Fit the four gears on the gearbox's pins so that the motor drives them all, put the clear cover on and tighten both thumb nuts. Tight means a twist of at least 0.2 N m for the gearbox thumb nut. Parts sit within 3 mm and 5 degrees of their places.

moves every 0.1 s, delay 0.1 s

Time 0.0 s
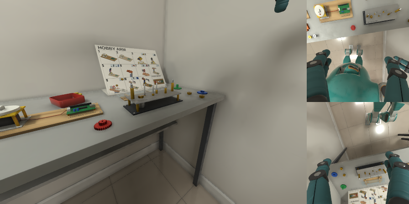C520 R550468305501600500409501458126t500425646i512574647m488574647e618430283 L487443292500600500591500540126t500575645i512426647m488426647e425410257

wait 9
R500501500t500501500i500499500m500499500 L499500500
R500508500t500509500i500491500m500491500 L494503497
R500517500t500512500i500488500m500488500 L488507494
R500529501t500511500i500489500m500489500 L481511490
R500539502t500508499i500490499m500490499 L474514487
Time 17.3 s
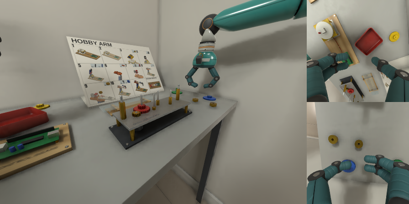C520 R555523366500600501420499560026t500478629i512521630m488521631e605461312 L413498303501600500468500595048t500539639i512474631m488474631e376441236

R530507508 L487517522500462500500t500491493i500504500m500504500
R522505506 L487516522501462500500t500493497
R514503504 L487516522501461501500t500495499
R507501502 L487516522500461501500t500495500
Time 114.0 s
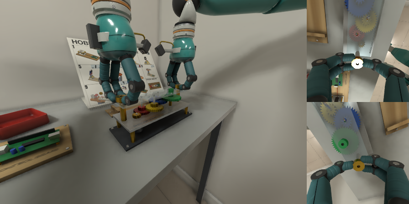C520 R521518335500600501464499593013t500484628i512513630m488515630e594460319 L483519303500600500569500428013t500517629i512486630m488487630e413458276

L499500500500521500500
L499500501500525500500
L499500501500526500500
L499500501500526500500
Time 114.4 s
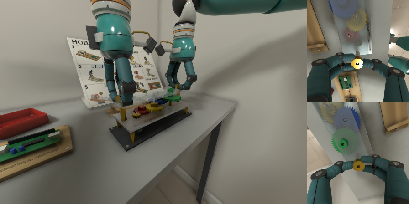C520 R521518335500600501464499593013t500484628i512513630m488515630e594460319 L483519303500600500545500411013t500517629i512486630m488487630e413459276

L499500501500525500500
R500500500 L500500500500499500500
hold
hold
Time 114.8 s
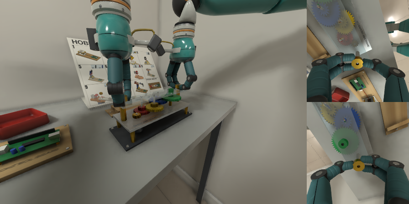C520 R521518335500600501464499593013t500484628i512513630m488515630e594460319 L483519303500600500527500404013t500517629i512486630m488487630e413460276

hold
hold
L500501500500507500500
L500502500500512500500
L500502500500509500500
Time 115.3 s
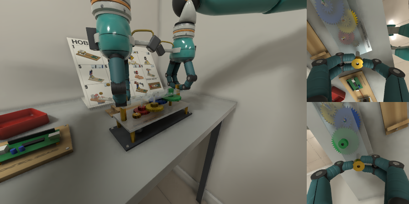C520 R521518335500600501464499593013t500484628i512513630m488515630e594460319 L483519303500600500524500403013t500517629i512486630m488487630e413460276

hold
hold
R500503500500504500500
R500504500500509500500
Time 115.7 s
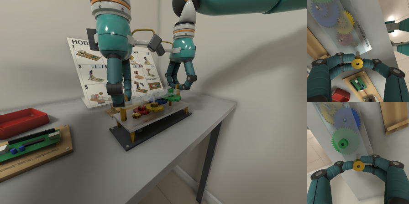C520 R521518335500600501464499593013t500484628i512513630m488515630e594460319 L483519303500600501517500401013t500517629i512486630m488486630e413460276

R500505500500513500500
R500505500500516500500
R500504500499520500500
R501504500499524500500
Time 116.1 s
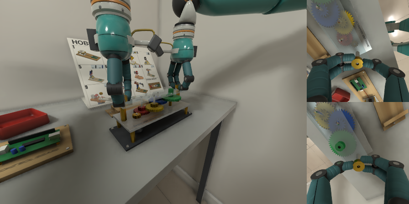C520 R521519335500600502481498598013t500484628i512513629m488515630e594460320 L483519303500600501517501401013t500517629i512486630m488486630e413460276

R501504500500526499500
R501504500500527499500
R501504500499527500500
R501504500499527500500
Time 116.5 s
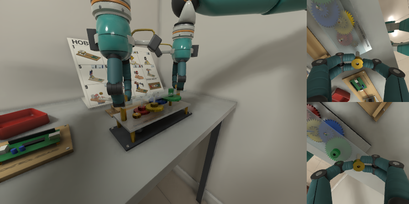C520 R521519335500600502518498598013t500484628i512513629m488514630e593461320 L483519303500600501517501401013t500517629i512486630m488486630e413460276

R501504500500527500500e499498500 Li500514491
R501504500500527499500e500496500
R501504500499527500500e500500500
R500501501500496500500e500501500 L500500501500500500500
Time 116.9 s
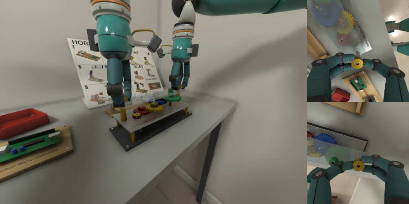C520 R521519335500600501554499584013t500484628i512514630m488514630e593460320 L483519303500600501517501401013t500517629i512486630m488486630e413460276

hold
R500501500
hold
hold
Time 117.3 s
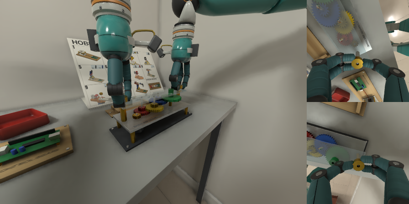C520 R521519335500600501551499586013t500484629i512514630m488514630e593460320 L483519303500600500518500402013t500517629i512486629m488486630e413460276

R500503500501507500500
R500504500501512500500
R500504500500510499500
hold
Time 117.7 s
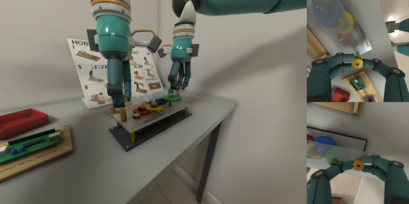C520 R521519335499600501558500582013t500484628i512514630m488514630e594460319 L483520303500600501518501402013t500517629i512486630m488486630e413460276

hold
R500504500501502499500
hold
R500500500500500500500
hold
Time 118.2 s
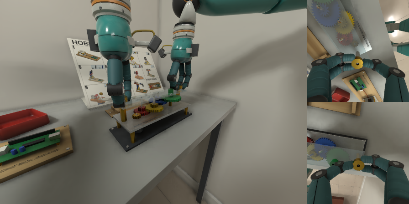C520 R521519335499600500559500580013t500484629i512514630m488514630e594460319 L483520303500600500518500402013t500517629i512486629m488486630e413460276

hold
hold
R500500500500500500500
hold
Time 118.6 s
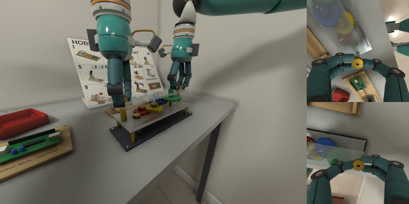C520 R521518335499600500559501581013t500484629i512514630m488514630e594460319 L483519303500600500518500402013t500517629i512486629m488487630e413460276

hold
hold
Rt500514491i500488493m500488493 Lt500485492i500513493m500512494
R500501500501501499500t500507496i500494497m500494497 Lt500493497i500506498m500506498
R500503500502503498500t500499500i500500501m500500501 L500500500t500501500i500500501m500500501
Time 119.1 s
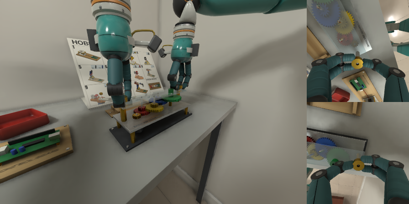C520 R521518335499600500559501581013t500484629i512514630m488514630e594460319 L483519303500600501518501402014t500517629i512486630m488486630e413460276

R500504500t500498500i500502500m500501500 Lt500502500i500499500m500499500
Rt500497500i500503500m500503500 Lt500502499i500498499m500497499
Rt500496500i500504499m500504499 Lt500503500i500497499m500496499
Rt500490501i500510500m500510500 Lt500509500i500490499m500489499
